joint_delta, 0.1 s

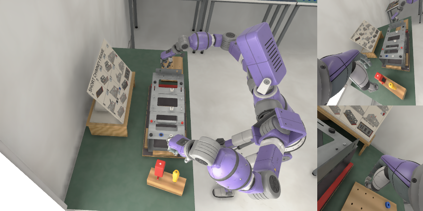R joints 97 75 -69 88 74 -54 17, 567 -440 128, 0 0 -100, 100 -2 0, 5, tips 15 32 124, 16 59 125, 6 45 63, -10 42 56. L joints 137 66 -70 79 110 -95 -26, 498 353 393, 0 0 -100, -68 73 0, 60, tips 15 -9 124, 24 -84 125, 6 -84 125, -10 -40 66. Torso joints 404. Base. Camera 580 769 1211, 1 -62 -78, -100 -5 3

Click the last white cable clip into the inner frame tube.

R563491507529498418530495t501513496i502486495m500500500r500499500 L497501499501500502499501t500500500i500500500m500500500r500500500 T501 B500500500
